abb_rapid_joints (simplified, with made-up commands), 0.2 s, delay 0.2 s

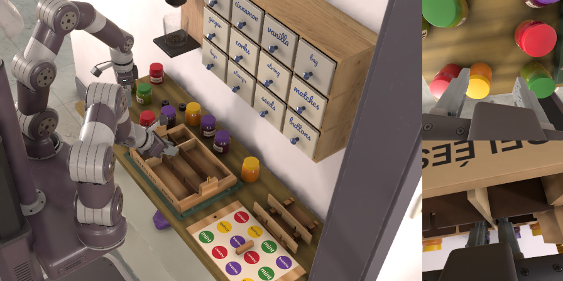R joints -48 -4 64 96 74 -34 147, 412 25 48, 72 0 -69, 1 100 0, 19. L joints 12 10 16 113 0 41 -32, 387 261 108, 0 0 -100, -35 -94 0, 65. Torso joints 547. Base. Camera -298 -1073 1357, 45 56 -70, 81 -59 4
T_ROB_R: MoveAbsJ [-48.3,-3.6,64.0,95.6,74.0,-34.3,147.3], v10, fine, tool0;
T_ROB_R: g_MoveTo 18.5;
T_ROB_L: MoveAbsJ [12.2,10.2,16.0,112.7,-0.3,40.8,-32.3], v10, fine, tool0;
T_ROB_L: g_MoveTo 65.0;
Set_torso [547.1];
Set_base [0.0,0.0,0.0];

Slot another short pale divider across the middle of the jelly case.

T_ROB_R: MoveAbsJ [-47.9,-5.2,60.8,98.3,76.5,-33.6,143.7], v80, fine, tool0;
Set_base [0.0,-0.1,0.0];
